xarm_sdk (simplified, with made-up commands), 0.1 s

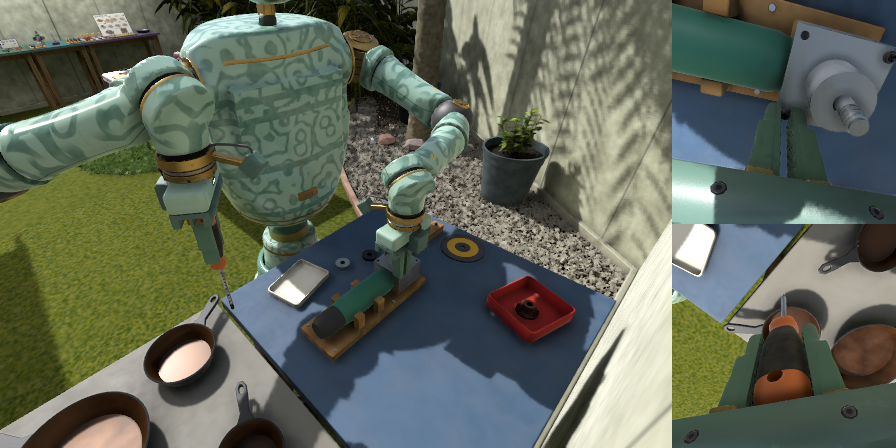R 399 -308 271, -1 -3 -100, 88 -47 1, 30. L 473 15 83, 0 0 -100, -11 99 0, 7. Base. Camera 830 -385 585, -67 46 -58, 60 80 -5
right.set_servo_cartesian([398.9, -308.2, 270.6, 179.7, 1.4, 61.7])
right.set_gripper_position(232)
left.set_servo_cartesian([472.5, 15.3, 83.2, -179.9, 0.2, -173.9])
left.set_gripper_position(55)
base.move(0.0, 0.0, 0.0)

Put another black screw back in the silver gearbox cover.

right.set_servo_cartesian([398.6, -308.0, 270.9, 179.6, 1.4, 61.7])
right.set_gripper_position(0)
left.set_servo_cartesian([472.2, 14.6, 82.7, -179.9, 0.1, -173.8])
left.set_gripper_position(171)
